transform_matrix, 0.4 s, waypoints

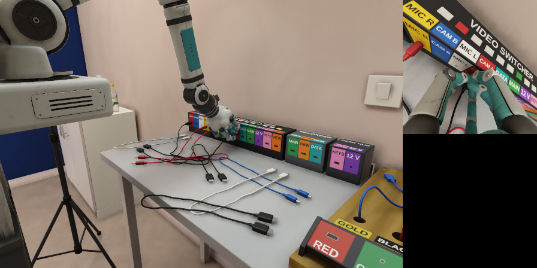R 677 20 64, 73 0 -69, -21 -96 -21, 7, tips 0 -10 142, 8 -3 141, 0 4 137, -7 20 144, -15 -12 144. Base. Camera -31 -608 350, 62 72 -29, 75 -66 -3
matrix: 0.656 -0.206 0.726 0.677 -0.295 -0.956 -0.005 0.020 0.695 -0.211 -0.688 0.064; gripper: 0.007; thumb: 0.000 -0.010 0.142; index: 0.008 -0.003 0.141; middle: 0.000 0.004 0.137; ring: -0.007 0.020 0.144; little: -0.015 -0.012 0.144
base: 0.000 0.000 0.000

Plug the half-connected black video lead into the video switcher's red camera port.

matrix: 0.655 -0.209 0.726 0.674 -0.297 -0.955 -0.006 0.020 0.694 -0.212 -0.688 0.074; gripper: 0.010; thumb: 0.000 -0.012 0.143; index: 0.010 -0.004 0.142; middle: 0.001 0.005 0.138; ring: -0.008 0.020 0.144; little: -0.017 -0.012 0.144
base: 0.001 0.000 0.000
